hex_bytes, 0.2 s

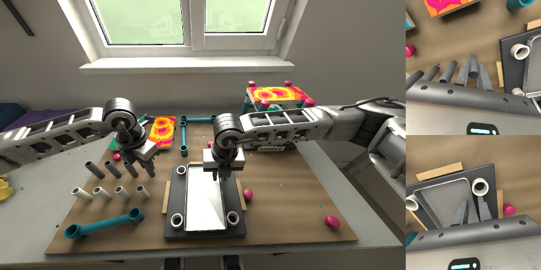R 56 412 220, 1 100 1, 100 -1 3, 22. L -184 390 245, 0 100 0, 88 0 -47, 21. Base. Head -2 45. Camera 465, 0 71 71, 100 0 0

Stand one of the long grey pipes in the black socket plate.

800800800800800800B9D800800800800800800FFF800800800800800
